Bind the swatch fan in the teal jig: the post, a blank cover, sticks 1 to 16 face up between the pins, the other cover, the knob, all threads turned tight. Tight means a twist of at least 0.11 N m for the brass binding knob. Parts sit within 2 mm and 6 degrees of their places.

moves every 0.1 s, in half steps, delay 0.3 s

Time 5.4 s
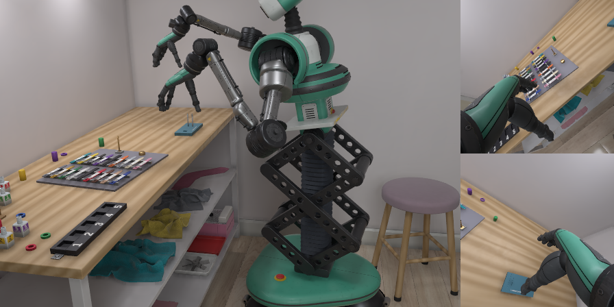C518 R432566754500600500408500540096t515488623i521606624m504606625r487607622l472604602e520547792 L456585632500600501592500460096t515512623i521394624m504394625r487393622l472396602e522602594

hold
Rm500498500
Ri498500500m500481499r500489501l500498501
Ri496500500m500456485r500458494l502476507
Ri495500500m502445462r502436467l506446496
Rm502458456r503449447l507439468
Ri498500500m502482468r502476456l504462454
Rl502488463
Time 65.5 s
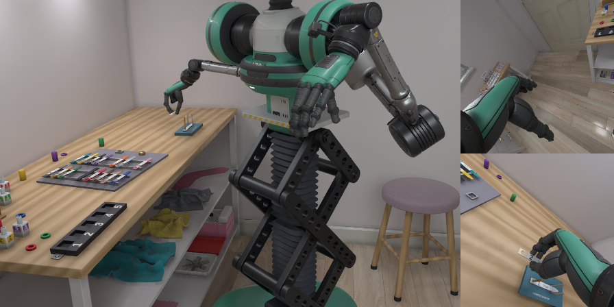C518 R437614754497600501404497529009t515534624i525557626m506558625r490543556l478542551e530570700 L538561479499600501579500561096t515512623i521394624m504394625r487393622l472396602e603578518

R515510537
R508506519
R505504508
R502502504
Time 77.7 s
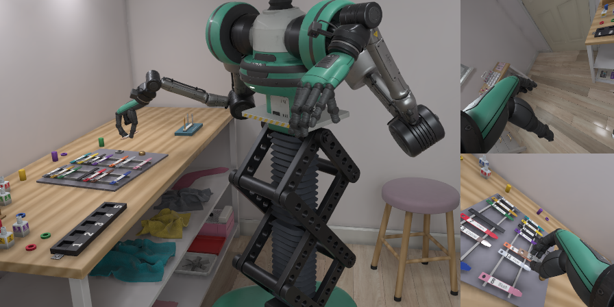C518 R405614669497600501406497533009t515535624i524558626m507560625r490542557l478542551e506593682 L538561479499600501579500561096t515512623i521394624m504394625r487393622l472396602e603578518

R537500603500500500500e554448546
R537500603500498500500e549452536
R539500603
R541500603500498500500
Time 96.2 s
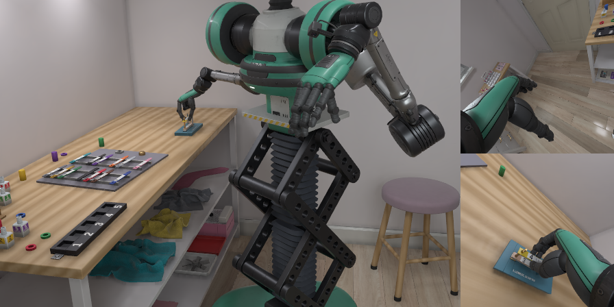C518 R447628774497600504404496527009t515535625i524558626m507559626r490542556l478542551e520575701 L538561479499600501579500561096t515512623i521394624m504394625r487393622l472396602e603578518

R500514498t502514496i498492497m499494497
R500508500502500500500t500505499i499497499m500498499
R500502500502498500500t500499500i500501500m500501500
Rt500499500i500502500m500502500
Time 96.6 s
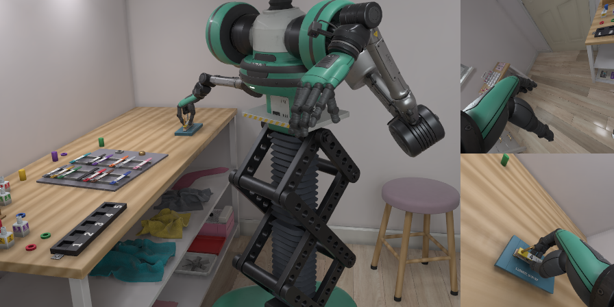C518 R447633774500599512404496527009t515535625i524558626m507559626r490542556l478542551e521577698 L538561479499600501579500561096t515512623i521394624m504394625r487393622l472396602e603578518

R500498500t500499500i500502500m500502500
Rt500498500i500502500m500502500
Rt500495500i500505500m500505500r500499501l500499501
Rt500496500m500503500r500497503
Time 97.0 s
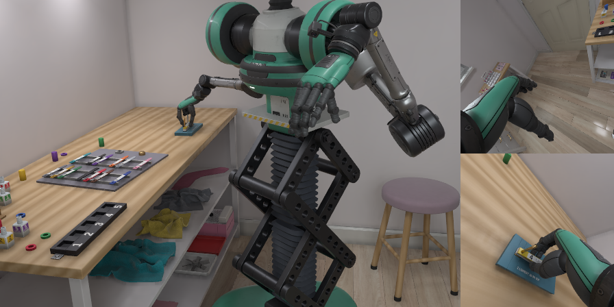C518 R447634774500599514403496526013t515533625i524560626m506560626r490542556l478542551e521577698 L538561479499600501579500561096t515512623i521394624m504394625r487393622l472396602e603578518

R500496500t500500499i500501500m500500499r500498506l501498505
R500478500m500498500l501499504
R500454498
R495436492t500501500r500500502l501499503
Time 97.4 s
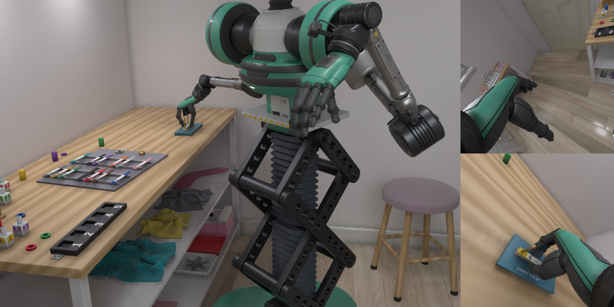C518 R447634774500599514403496526021t515529625i524564626m506565626r490541557l478541552e521577698 L538561479499600501579500561096t515512623i521394624m504394625r487393622l472396602e603578518

R488432483r500500502
R470444460r500500502l500499503
R454462438498500500500r500500502
R441482421r500500502
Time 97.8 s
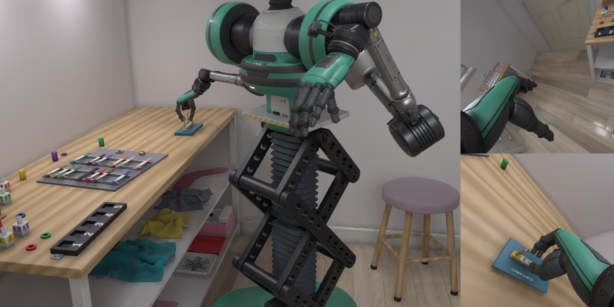C518 R446626773500599514403496526017t515531624i524563626m506563626r490540562l479539556e523575699 L538561479499600501579500561096t515512623i521394624m504394625r487393622l472396602e603578518

R434494413498502500500l500501501
R434498411498502500500
R434498409496502500500
R434498409
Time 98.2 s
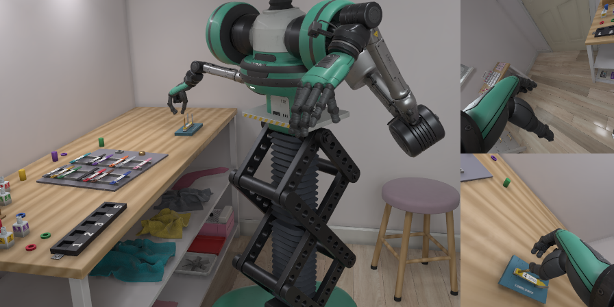C518 R438617761500599513403496526017t515531624i524563626m506563626r490540565l478538559e525575698 L538561479499600501579500561096t515512623i521394624m504394625r487393622l472396602e603578518

R434500409496500502500
R434500411496502502500
R434500411
R434498411496502500500
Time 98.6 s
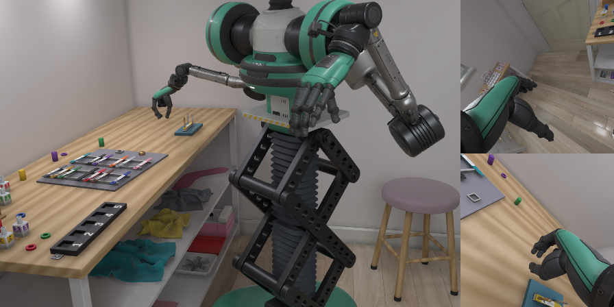C518 R424617742500599512404497528017t515531624i524563626m506563626r490540566l478539559e522580695 L538561479499600501579500561096t515512623i521394624m504394625r487393622l472396602e603578518

R436498411
R436500409496502502500
R434500409
R434498411496502500500
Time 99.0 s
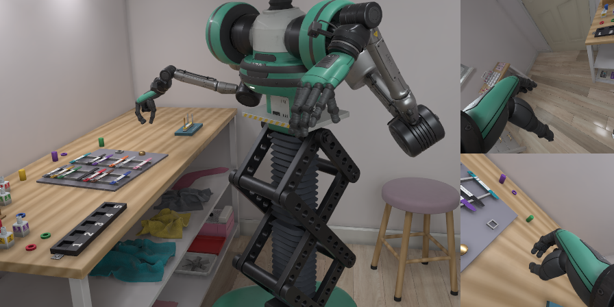C518 R409617723499600509404496529017t515531624i524563626m506563626r490540566l478539559e514585693 L538561479499600501579500561096t515512623i521394624m504394625r487393622l472396602e603578518

R434498411496502500500
R434500411
R436500411496502502500
R436500411
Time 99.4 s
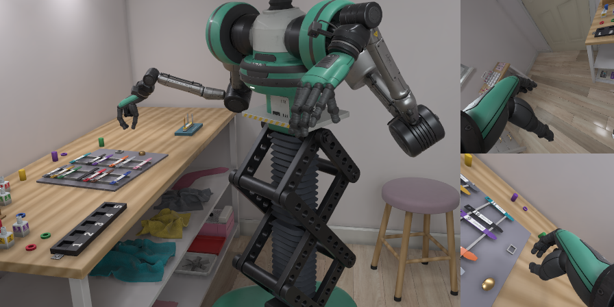C518 R396617704499600507405496531017t515531624i524563626m506563626r490540566l478539559e502589690 L538561479499600501579500561096t515512623i521394624m504394625r487393622l472396602e603578518

R434500409496502500500
R434502409
R436504411498502502500
R436508411498502502500
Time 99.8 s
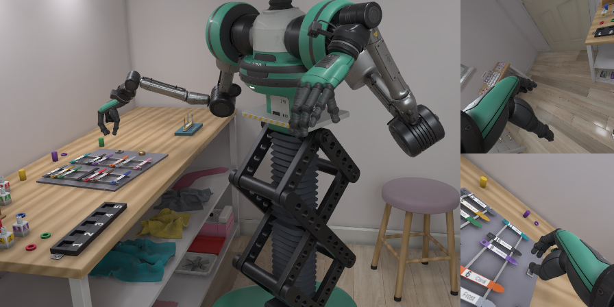C518 R382617684498600505405496532017t515531624i524563626m506563626r490540566l478539559e487591684 L538561479499600501579500561096t515512623i521394624m504394625r487393622l472396602e603578518

R436514411496502502500
R436520413
R438526415498502502500
R443532419
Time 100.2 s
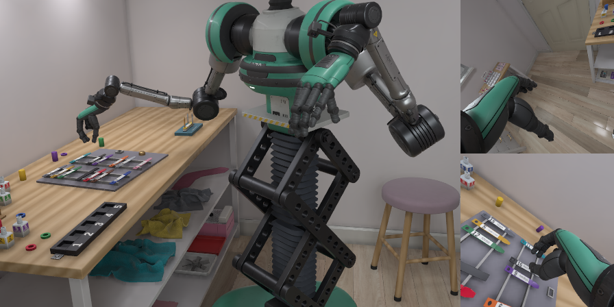C518 R368618665498600503406497534017t515531624i524563626m506563626r490540566l478539559e472591675 L538561479499600501579500561096t515512623i521394624m504394625r487393622l472396602e603578518

R449536426
R463534449498500500500
R479528472
R493520487
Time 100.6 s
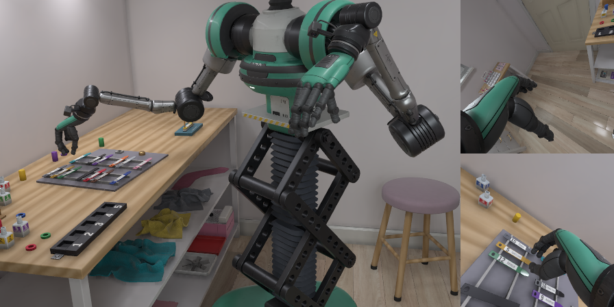C518 R354623647497600502406497535017t515531624i524563626m506563626r490540566l478539559e459588663 L538561479499600501579500561096t515512623i521394624m504394625r487393622l472396602e603578518

R500512496498500502500
hold
hold
R500500500
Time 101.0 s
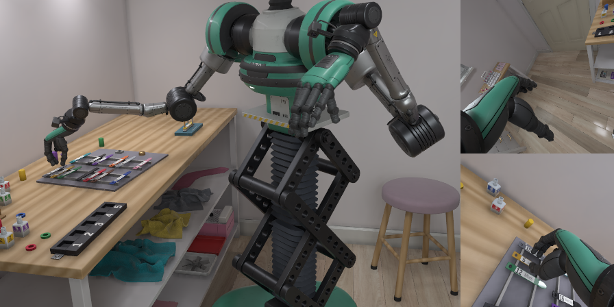C518 R349629639498600502406497535017t515531624i524563626m506563626r490540566l478539559e454586656 L538561478499600501579500561096t515512623i521394624m504394625r487393622l472396602e603578518

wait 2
R500506500
R500512500
R500522500
R500528500
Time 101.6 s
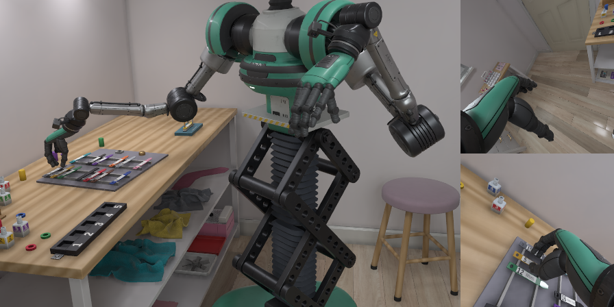C518 R349630639497600501406496535017t515531624i524563626m506563626r490540566l478539559e455587656 L538561479499600501579500561096t515512623i521394624m504394625r487393622l472396602e603578518

R500526500
R500518500
R500512500
R500508500
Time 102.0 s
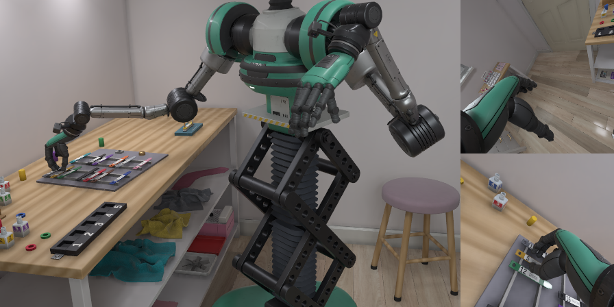C518 R349634639497600501406497535017t515531624i524563626m506563626r490540566l478539559e455587655 L538561479499600501579500561096t515512623i521394624m504394625r487393622l472396602e603578518

R500502500500498500500
Rt500502500i500496500m500497500
Rt500505500i500494500m500494500
Ri500493499
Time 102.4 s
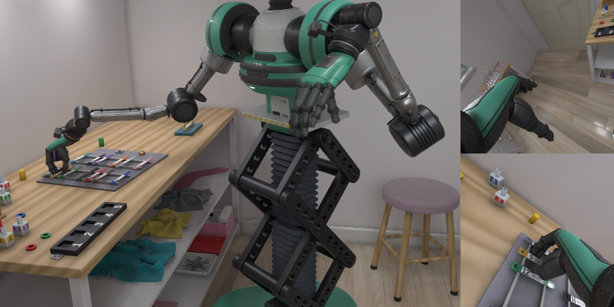C518 R349637639497600501406496535017t515531624i524563626m506563626r490540566l478539559e455587655 L538561479499600501579500561096t515512623i521394624m504394625r487393622l472396602e603578518

Rt500499500i500493499m500494499
Rt501506498i499496499m500497498
Rt501514495i498495498m500495497r500500497l501500498
Rt502521492i498494497m499494496
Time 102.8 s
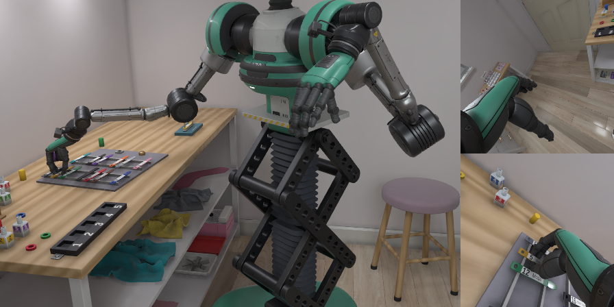C518 R349637639497600501406496534011t515533625i524559626m506559626r490540566l478539559e455587655 L538561479499600501579500561096t515512623i521394624m504394625r487393622l472396602e603578518

Rt502519494r500500497l501500497
R500490500i499491497m499492497r500500497
R502476502r500500497l500500498
R507454509r500500497l500500498
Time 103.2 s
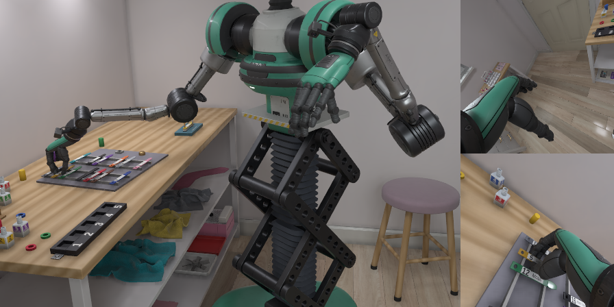C518 R349637639497600501406497534009t515534624i524558626m507558625r490540564l479539558e455587655 L538561479499600501579500561096t515512623i521394624m504394625r487393622l472396602e603578518

R516438523
R532438545m500491496r500501497l500501498
R548448568
R559458581r500501498l500501498
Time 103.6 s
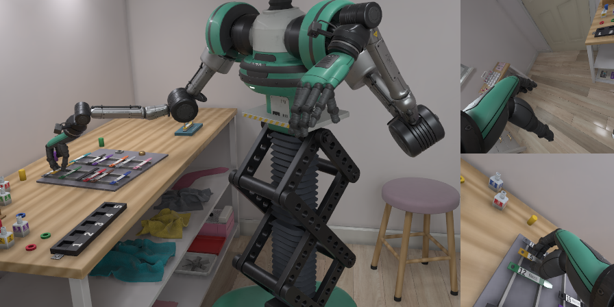C518 R349632640497600501406496534009t515534624i525558626m506558626r490540561l479539555e456587656 L538561478499600501579500561096t515512623i521394624m504394625r487393622l472396602e603578518

R562466587500498498500e556508569
R564474589r500501498l500501498
R564478591500498500500
R566482593
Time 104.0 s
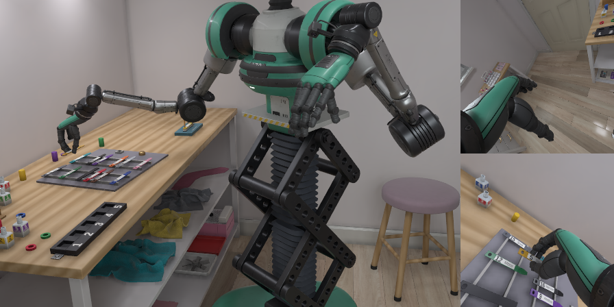C518 R358621653496600501406496534009t515534624i525558626m507558626r490541558l479541553e464590667 L538561479499600501579500561096t515512623i521394624m504394625r487393622l472396602e603578518

R566486593r499502499
R566490593500498498500
R564494593
R564498591
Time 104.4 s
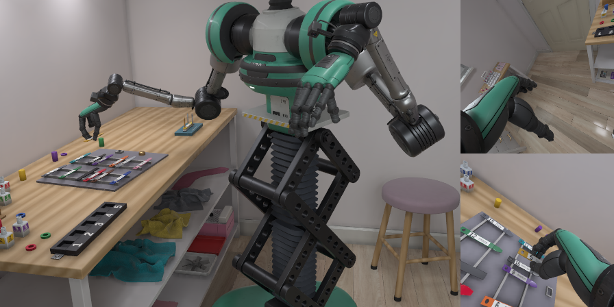C518 R372616672496600501406496533009t515534624i525558626m507558626r490542556l478542551e478591679 L538561479499600501579500561096t515512623i521394624m504394625r487393622l472396602e603578518

R564500591502498498500
R566500591
R566500591500498500500
R566500593
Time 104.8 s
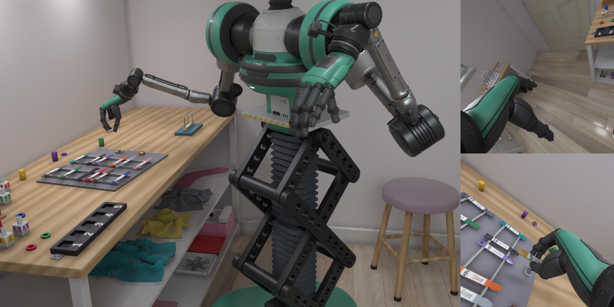C518 R386614691496600501405496532009t515534624i525558626m507558626r490543556l478542551e492591686 L538561479499600501579500561096t515512623i521394624m504394625r487393622l472396602e603578518

R566500593
R564500591500498500500
R564502591
R564500591
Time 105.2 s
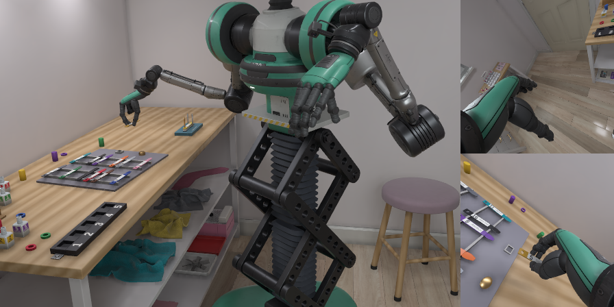C518 R400614711496600501405496531009t515534624i525558626m507558626r490543556l478542551e505588690 L538561479499600501579500561096t515512623i521394624m504394625r487393622l472396602e603578518

R566500591t503517494
R566500591502498498500
R566500591
R566500591
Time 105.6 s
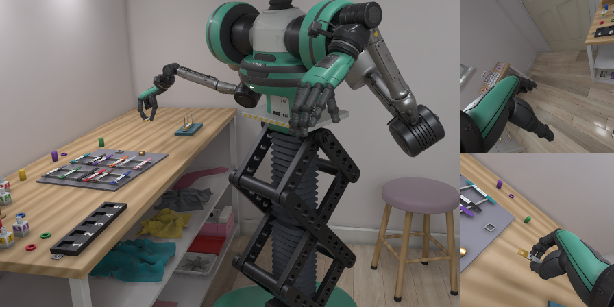C518 R414614731496600501405496530009t515534624i525558626m507558626r490543556l478542551e515584692 L538561479499600501579500561096t515512623i521394624m504394625r487393622l472396602e603578518

R566500591500500500500
R564502591
R562504589
R553510576
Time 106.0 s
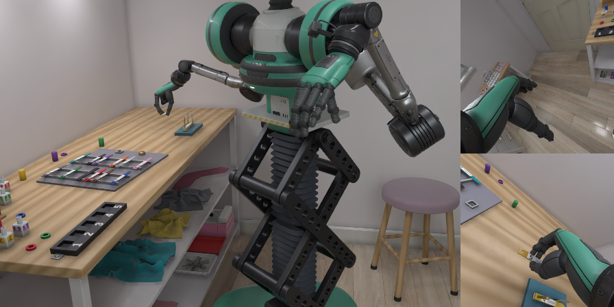C518 R428614750497600501404497529009t516534624i525558626m507558626r490543556l478542551e520580696 L538561479499600501579500561096t515512623i521394624m504394625r487393622l472396602e603578518

R541514559
R527512536
R516506521
R507502509
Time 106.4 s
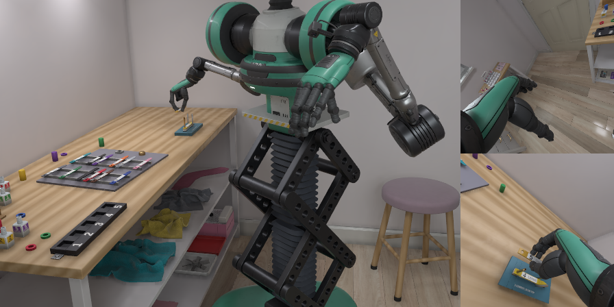C518 R441615769497600501404497528009t516534624i525558626m507558626r490543556l478542551e520575700 L538561479499600501579500561096t515512623i521394624m504394625r487393622l472396602e603578518

R502502504
hold
R500500500
R500500500500498500500
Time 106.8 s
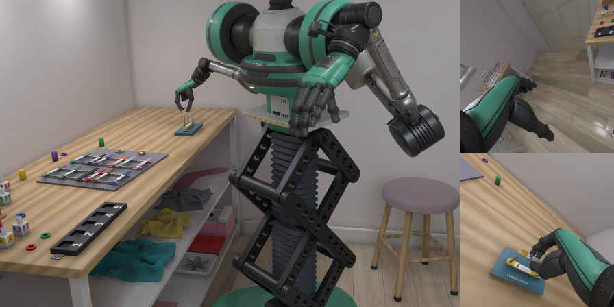C518 R445617774497600501404497528009t516534624i525558626m507558626r490543556l478542551e519574702 L538561479499600501579500561096t515512623i521394624m504394625r487393622l472396602e603578518

hold
hold
R502500500500498500500
R504502498500494500500
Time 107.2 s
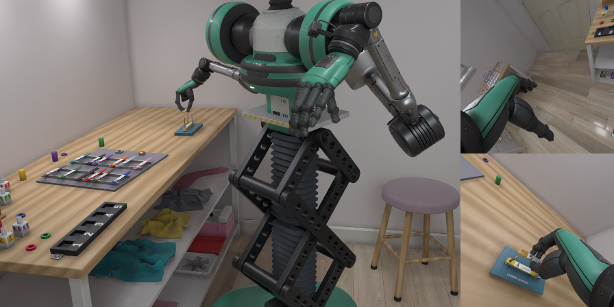C518 R446618774497600501404497528009t516534624i525558626m507558626r490543556l478542551e519574702 L538561479499600501579500561096t515512623i521394624m504394625r487393622l472396602e603578518

R506504497500494500500
R504506498500496500500
R504510500
R502514500
R500516500
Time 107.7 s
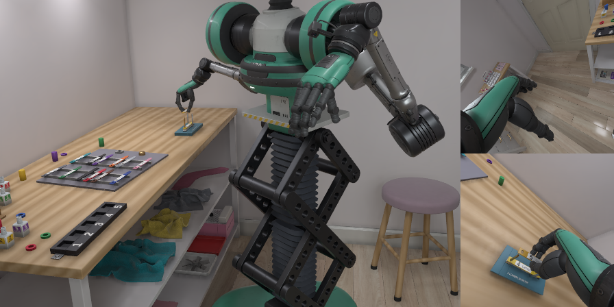C518 R446618774497600501403497525009t516534624i525558626m507558626r490543556l478542551e519573702 L538561479499600501579500561096t515512623i521394624m504394625r487393622l472396602e603578518

R498514500
R498510500
R500508500
R500508500
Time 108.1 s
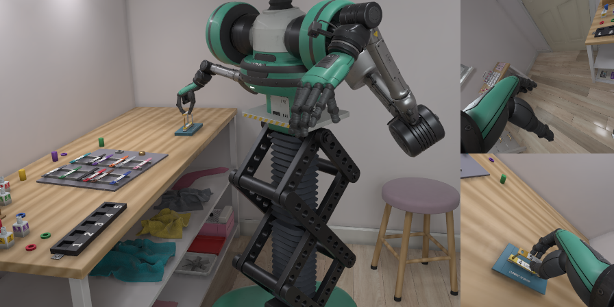C518 R447621774497600501403497524009t516534624i525558626m507558626r490543556l478542551e519574702 L538561479499600501579500561096t515512623i521394624m504394625r487393622l472396602e603578518

R500506500
hold
hold
hold
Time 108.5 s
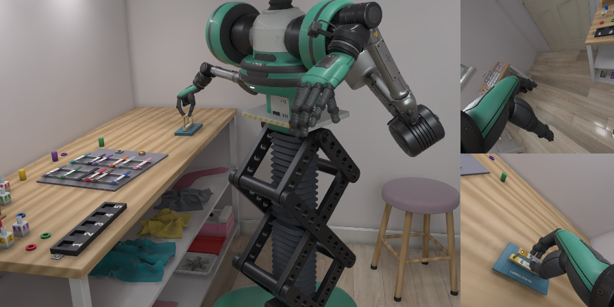C518 R447623774497600501403497524009t516534624i525558626m507558626r490543556l478542551e518575701 L538561479499600501579500561096t515512623i521394624m504394625r487393622l472396602e603578518

R500502500
R502504500
R500506500
R500506500
R498504500
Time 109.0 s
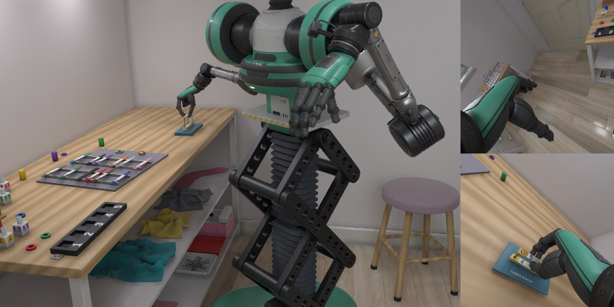C518 R447624774497600501403497524009t516534624i525558626m507558626r490543556l478542551e518575701 L538561479499600501579500561096t515512623i521394624m504394625r487393622l472396602e603578518

R498504500
R500504500
R500504500
hold
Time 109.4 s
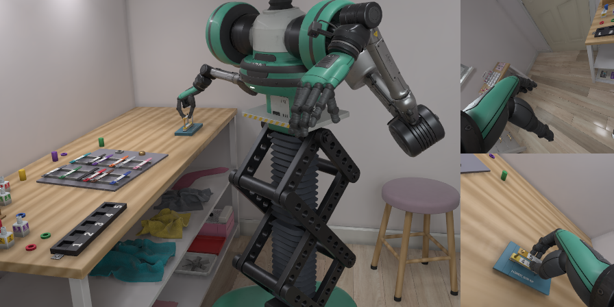C518 R446625774497600501403497524009t516534624i525558626m507558626r490543556l478542551e518575701 L538561479499600501579500561096t515512623i521394624m504394625r487393622l472396602e603578518

hold
hold
R500504500502500500500
R500510500504500500500
R500516498506500497500
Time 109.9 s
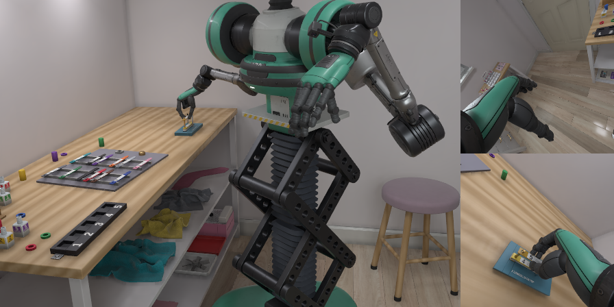C518 R446626774497600501403497524009t516534624i525558626m507558626r490543556l478542551e517575701 L538561479499600501579500561096t515512623i521394624m504394625r487393622l472396602e603578518

R500520496506500497500
R498524498508500499500
R500524498508500499500
R500518498506500497500
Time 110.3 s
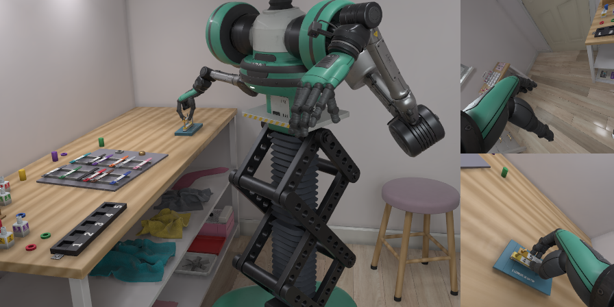C518 R446628774498600504403497524009t516534624i525558626m507558626r490543556l478542551e517576700 L538561479499600501579500561096t515512623i521394624m504394625r487393622l472396602e603578518

R500512498504500498500t502513496i498493498m499493497
R500506500t501504499i499498499m500498499
R500502500502498500500t500499500i500501500m500501500
R500500500t500499500
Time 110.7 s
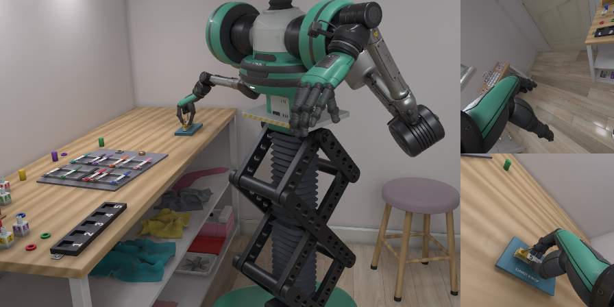C518 R446632774499600508403497524009t516534624i525558626m507558626r490543556l478542551e518578698 L538561479499600501579500561096t515512623i521394624m504394625r487393622l472396602e603578518

Rt500499500i500502500m500502500
Rt500498500i500502500m500502500
Rt500496500i500506500m500506500r500499501l500499501
Rr500499502l500500503
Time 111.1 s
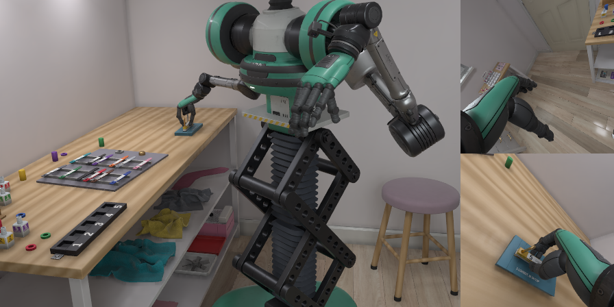C518 R446633774499599510403497523012t516532624i525559626m507559626r490543556l478542551e518578698 L538561479499600501579500561096t515512623i521394624m504394625r487393622l472396602e603578518

R500496500t499500500i499502500m499502500r500498506l500499503
R500478500r500499504l501498506
R500456500r500497504
R497440494m500499499r500499505l500500503
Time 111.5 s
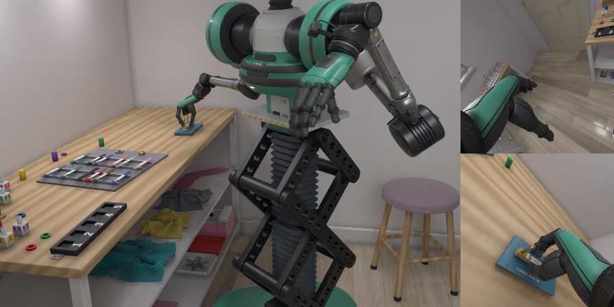C518 R446633774499600510403497523021t516529624i525564626m507564626r490542557l478541552e518578698 L538561479499600501579500561096t515512623i521394624m504394625r487393622l472396602e603578518

R492434483l500500502
R480446458r500501503
R468462434
R459480417498502500500r500500501l501500501
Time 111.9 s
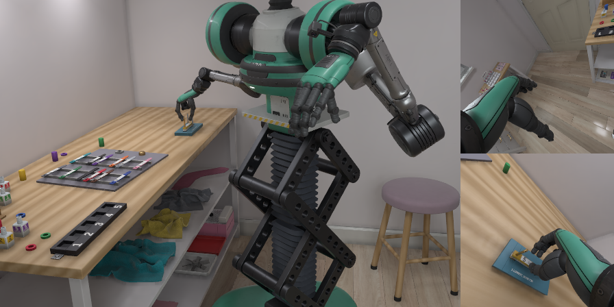C518 R446625773499599510403497523019t515530624i524564626m506564626r490539563l478539558e520577699 L538561479499600501579500561096t515512623i521394624m504394625r487393622l472396602e603578518

R454492408
R454498404496502500500
R454500404496502502500
R454500404496502502500
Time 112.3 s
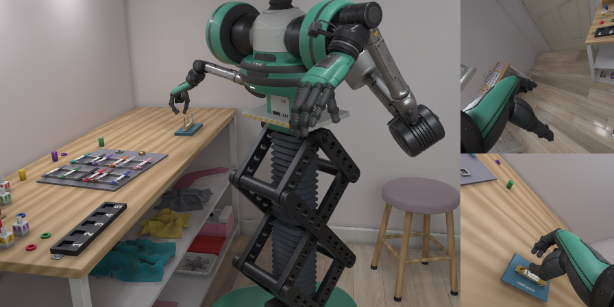C518 R440617761499599510403497524019t515530624i524564626m506563625r490540566l478539559e525578696 L538561479499600501579500561096t515512623i521394624m504394625r487393622l472396602e603578518

R454500404496504500500
R454500404
R454500404496502500500
R454500404496502500500
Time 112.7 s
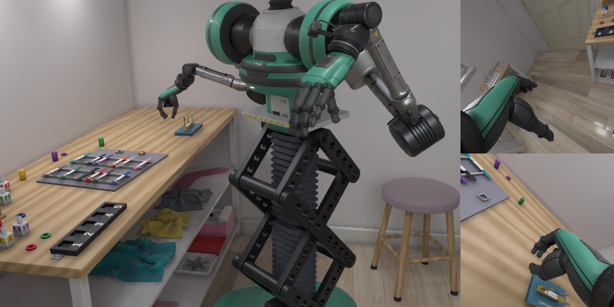C518 R430616740498600508403496525019t515530624i524564626m506563625r490540566l479539560e526582690 L538561479499600501579500561096t515512623i521394624m504394625r487393622l472396602e603578518

R454500406496504502500
R454500406496504502500
R454500404
R452502404498502500500e465518485
